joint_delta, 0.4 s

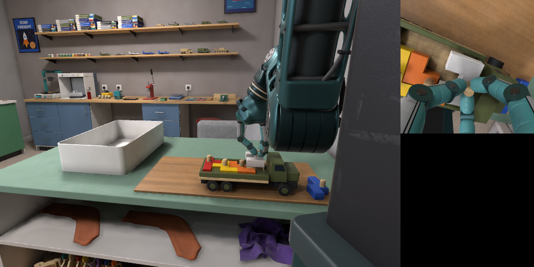R joints 22 5 113 34 -105 103, 415 -95 112, 7 -18 -98, -43 -89 13, 8, tips 0 -10 152, 12 7 152, -12 7 152. Torso joints 759. Base. Camera -162 183 329, 95 -18 -26, -19 -98 -1

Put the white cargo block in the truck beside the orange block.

R500498497498506498492t500515492i481489488m519489487
